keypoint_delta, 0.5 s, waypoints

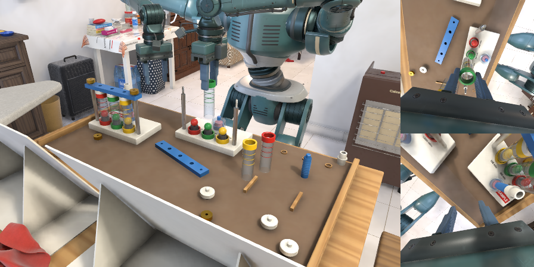R -151 362 1050, 0 100 0, -90 0 -44, 52. L 25 309 857, -1 100 0, 55 0 83, 34. Base. Camera 526, 0 48 88, 100 0 0

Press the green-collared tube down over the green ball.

R500500499 L499503516481499473519499529 B500500500
